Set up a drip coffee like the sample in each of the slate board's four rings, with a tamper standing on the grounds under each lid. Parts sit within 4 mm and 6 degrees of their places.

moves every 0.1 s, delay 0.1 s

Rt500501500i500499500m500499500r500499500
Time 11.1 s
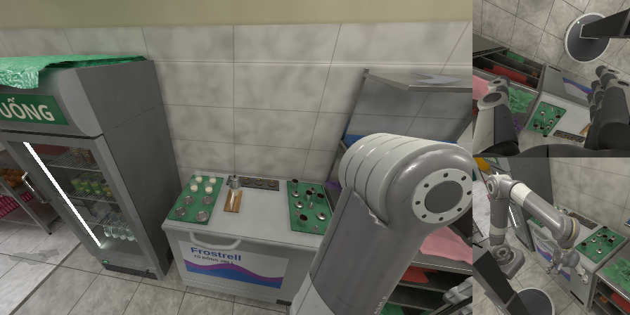C533 R653623287500600500402500479152t500408676i530590678m500590678r470590678e556537290

R498495501500499500500t500509500i500491500m500491500r500491500
R496488502500498500500t500512500i500488500m500488500r500488500
R490488507500495500500t500511499i500489499m500489499r500489499
R482494512500490500500t500508499i500490499m500490499r500490499
R476500516500487500500t500507500i500489500m500489500r500489500
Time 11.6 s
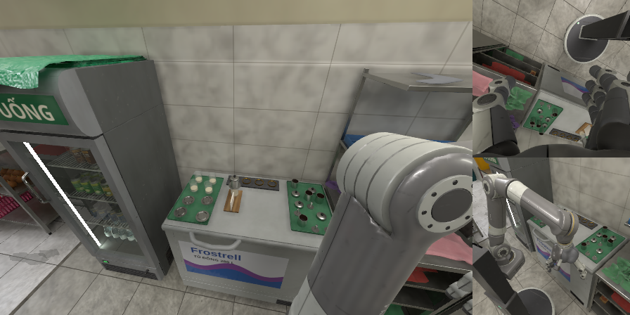C533 R650619289500600500404500473134t500420676i530577678m500577678r470577678e553536287

R474503516500487500500t500507500i500488500m500488500r500488500
R475505516500487501500t500507500i500488500m500488500r500488500
R475507517500487501500t500507500i500488500m500488500r500488500e501497447
R474507519500486501500t500508499i500488500m500488500r500488500e502500451
R471506519500485500500t500508499i500488500m500488500r500488500e499502467
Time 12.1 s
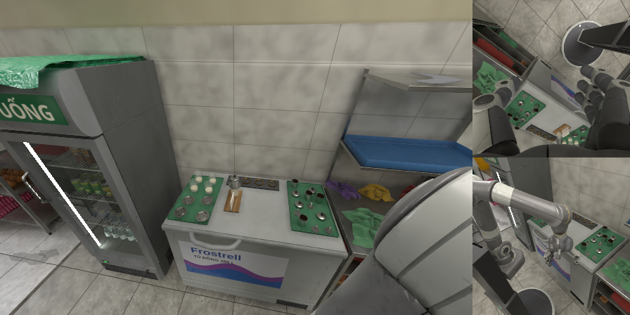C533 R635622299500600500414500449107t500429676i530560678m500560678r470560678e547532261

R467507521500483500500t500509499i500489500m500489500r500489500e494501481
R466508523500482500500t500510500i500495500m500495500r500495500e491500489
R466509524500482501500t500511500i500496500m500496500r500496500e493501491
R466509524500482501500t500511500e494501494
R466509524500482501500t500505500i500499500m500499500r500499500e495500495
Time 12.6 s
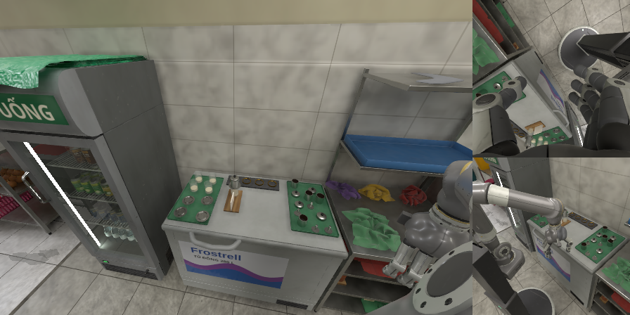C533 R617626311501600500436500423083t500442676i530548678m500548678r470548678e545532249

R465509523500482501500t500505500i500495500m500495500r500495500
R465509523500482501500t500502500i500499500m500499500r500499500
R466509523501482501500t500505500
R466510524501482501500t500510500i500496500m500496500r500496500
R466510523500482500500t500502500i500501500m500501500r500501500
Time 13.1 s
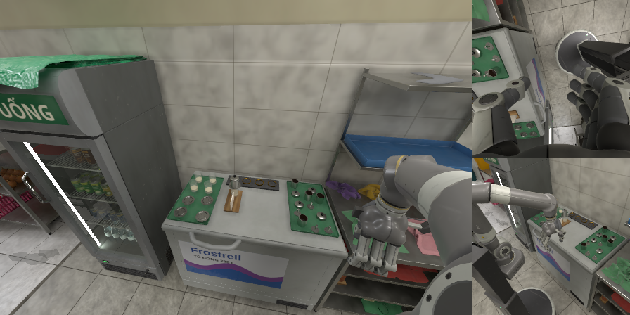C533 R598632324500600500467500406074t500449676i530546678m500546678r470546678e544533247

R466510523500482500500t500501500i500501500m500501500r500501500
R466510523501482501500
R466511523501481501500
R466511523501481500500
R466511523500482500500
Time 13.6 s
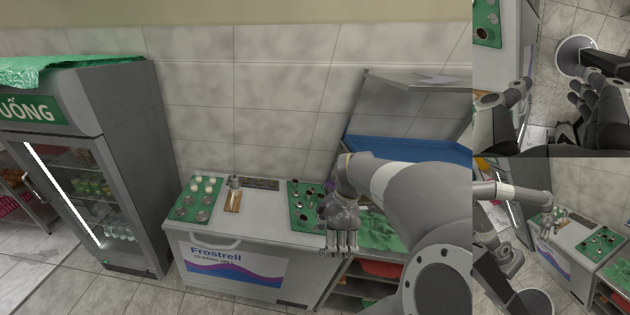C533 R579638337500600500502499400071t500452676i530546678m500546678r470546678e544532251

R466511523500482501500
R466511524501482501500
R466511524501482501500
R466511523501482501500
R466512523501482501500
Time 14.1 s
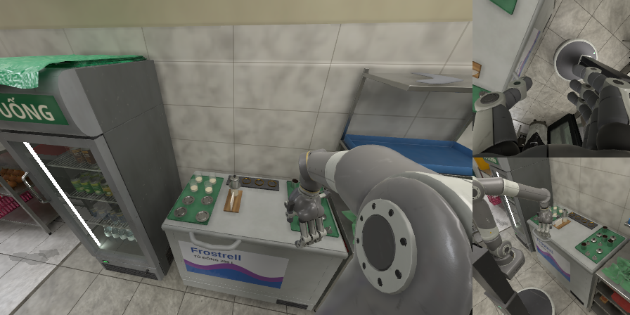C533 R559644349500600499537499407072t500452676i530546678m500546678r470546678e542532262

R466512523501482500500
R466511524501482500500
R466512524501482501500
R466513523500482501500
R467512523500482500500
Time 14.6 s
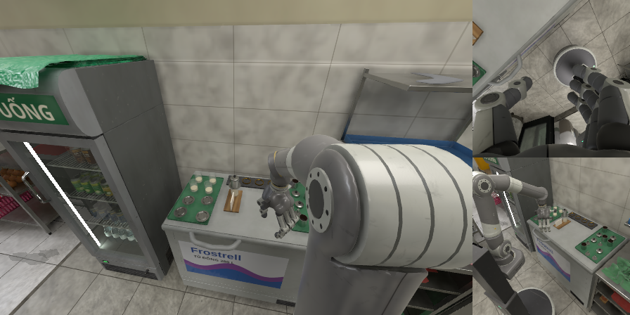C533 R540651362500600500567499426072t500452676i530546678m500546678r470546678e537532275

R466512524501482501500
R466513523501482501500
R467513523501482501500
R467513523501482500500
R470512521501484500500
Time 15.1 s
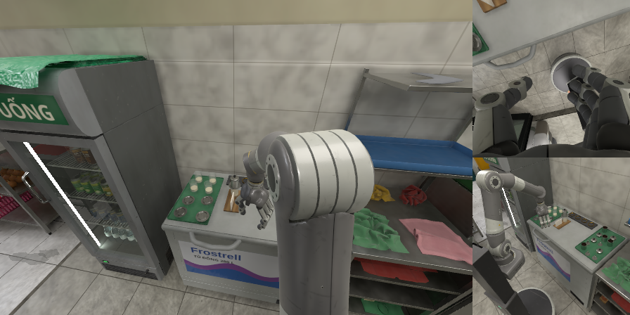C533 R521658375500600499589499454072t500452676i530546678m500546678r470546678e529536291

R477509516501487501500
R485506510501492501500
R494502504
R499500501
R501500500500500500500
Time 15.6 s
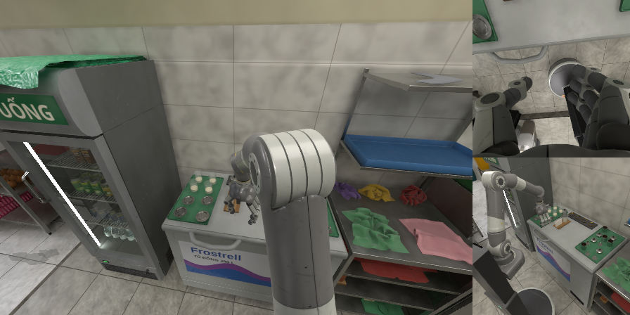C533 R511662381500600500595500469072t500452676i530546678m500546678r470546678e524540299

hold
hold
B502500502
B509500508
B521500518
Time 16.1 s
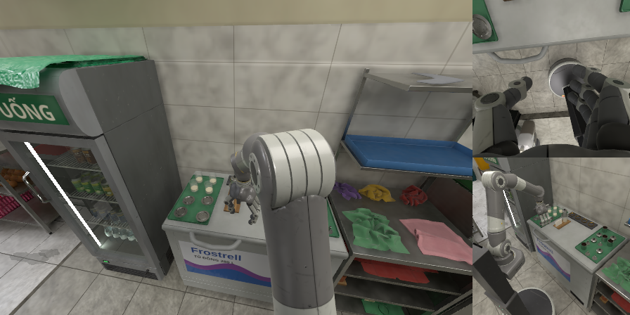C533 R511662382500600500595500469072t500452676i530546678m500546678r470546678e524540299

R499501502 B534501529
R498501502 B544502538
B552502544
R499500500500499500500 B558502548
B561503552
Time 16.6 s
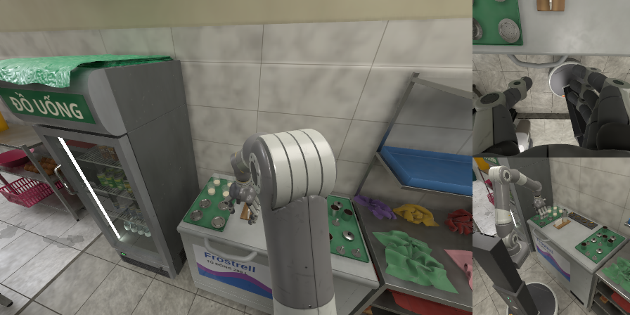C533 R511662381500600500595500469072t500452676i530546678m500546678r470546678e526540296

B562503554
B560503550
B555502546
B548502540
B538502533
